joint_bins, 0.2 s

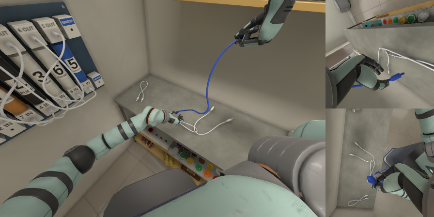R joints 119 104 -68 121 -108 132 3, 323 -336 1394, 82 -2 -57, -57 5 -82, 0, tips 15 33 105, 16 45 106, 6 38 52. L joints 54 4 -63 80 -134 45 62, 408 -237 996, 68 -63 -39, 74 55 40, 25, tips 13 -20 105, 18 -58 105, 4 -59 105. Torso joints 364. Base. Head -20 48. Camera 79 -29 1492, 61 -23 -76, -34 -94 1

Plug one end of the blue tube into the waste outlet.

128 127 128 128 128 128 129 0 128 128 128 128 128 128 128 128 128 131 120 129 110 141 121 115 80 128 128 128 128 128 128 128 128 128 128 128 128 128 128 128
